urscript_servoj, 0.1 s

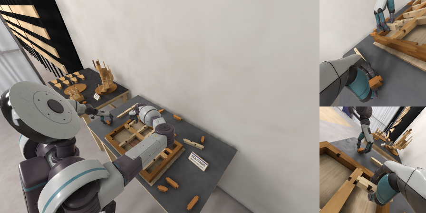R joints 101 0 -99 73 93 -41 -23, 654 352 863, 3 2 -100, -1 100 2, 19, tips 21 39 153, 33 78 154, 9 78 154. L joints 96 99 -108 107 84 -18 -4, 488 615 808, 0 0 -100, -98 21 0, 33, tips 21 -31 153, 34 -85 155, 9 -85 154. Torso joints 480. Base. Camera 135 -567 1848, 53 57 -63, 69 -72 -6
servoj([1.7643, -0.0023, -1.7306, 1.2799, 1.6271, -0.7230, -0.3931]) # right
rq_move(214) # right
set_thumb([0.021, 0.039, 0.153]) # right
set_index([0.033, 0.078, 0.154]) # right
set_middle([0.009, 0.078, 0.154]) # right
servoj([1.6697, 1.7260, -1.8919, 1.8684, 1.4613, -0.3221, -0.0640]) # left
rq_move(184) # left
set_thumb([0.021, -0.031, 0.153]) # left
set_index([0.034, -0.085, 0.155]) # left
set_middle([0.009, -0.085, 0.154]) # left
set_torso([0.480])
set_base([0.000, 0.000, 0.0000])

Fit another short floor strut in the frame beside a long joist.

servoj([1.7725, -0.0004, -1.7565, 1.2926, 1.6083, -0.6890, -0.3761]) # right
rq_move(246) # right
set_thumb([0.023, 0.054, 0.149]) # right
set_index([0.032, 0.071, 0.152]) # right
set_middle([0.008, 0.071, 0.151]) # right
servoj([1.6671, 1.7215, -1.8960, 1.8640, 1.4604, -0.3192, -0.0626]) # left
rq_move(183) # left
set_thumb([0.022, -0.031, 0.153]) # left
set_middle([0.009, -0.084, 0.154]) # left
set_torso([0.481])
set_base([0.000, 0.000, -0.0001])
